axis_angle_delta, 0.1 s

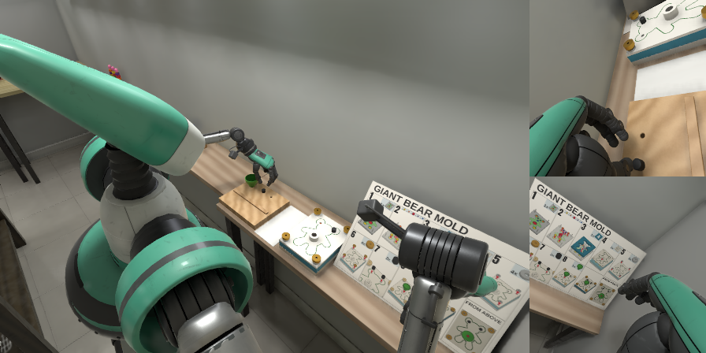R 338 -400 370, 0 0 -100, 100 0 0, 96, tips 15 -12 123, 21 106 124, 4 106 125, -13 107 122, -28 104 102. L 482 311 86, 0 0 -100, -67 75 -1, 20, tips 15 -29 124, 24 -64 126, 6 -64 126, -10 -40 66, -22 -39 59. Base. Camera -12 -479 810, 42 68 -60, 83 -55 -3

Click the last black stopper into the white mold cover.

right position: 0.1 0.0 -0.1
left position: -0.2 1.1 -2.6; rotation: 0.14 0.04 0.99 3.5; gripper: 2.0; thumb: 0.1 0.0 0.0; index: 0.0 0.0 0.0; middle: 0.0 0.0 0.0; ring: 0.0 0.0 0.0; little: 0.0 0.0 0.0
base: 0.0 0.0 0.0
